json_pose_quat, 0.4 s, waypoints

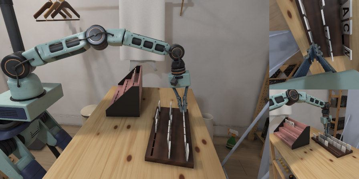R 759 124 67, 18 -3 -98, -98 8 -19, 4. Base. Camera 647 -647 482, -15 91 -38, 99 15 -3
{"arm": {"position": [0.759, 0.124, 0.067], "rotation": [0.058, -0.676, 0.731, -0.073], "gripper": 0.004}, "base": [0.000, 0.000, 0.000]}

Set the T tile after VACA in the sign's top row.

{"arm": {"position": [0.711, 0.130, 0.142], "rotation": [0.040, -0.796, 0.600, -0.071], "gripper": 0.000}}
